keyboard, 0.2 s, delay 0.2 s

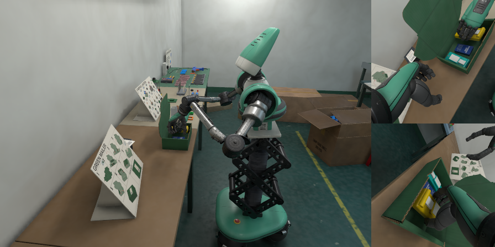R -43 758 1585, -42 91 9, -13 4 -99, 52, tips 15 14 124, 21 81 125, 4 81 126, -12 77 122, -28 76 109. L -38 641 1297, 12 99 -8, 82 -14 -56, 53, tips 15 -13 124, 21 -81 126, 4 -81 125, -13 -81 121, -28 -83 110. Base. Camera 824, 0 41 91, 100 0 0

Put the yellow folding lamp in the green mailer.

R> d1 f14 x15
